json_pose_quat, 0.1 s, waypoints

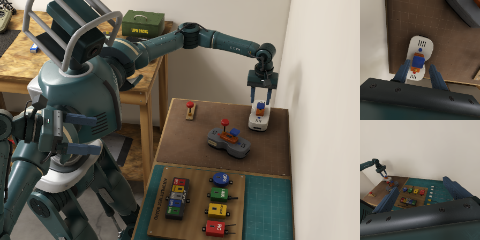R 261 -279 461, 79 54 -29, 58 -81 8, 110. L 491 513 114, 1 1 -100, -98 -17 -1, 48. Base. Camera 774 -985 1162, -30 73 -61, 92 39 1
{"right": {"position": [0.261, -0.279, 0.461], "rotation": [0.151, -0.757, -0.268, -0.576], "gripper": 0.110}, "left": {"position": [0.491, 0.513, 0.114], "rotation": [0.007, -0.766, 0.643, -0.003], "gripper": 0.048}, "base": [0.000, 0.000, 0.000]}

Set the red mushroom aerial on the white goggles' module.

{"right": {"position": [0.261, -0.279, 0.460]}, "left": {"position": [0.460, 0.511, 0.134], "rotation": [0.073, -0.796, 0.600, -0.027]}}
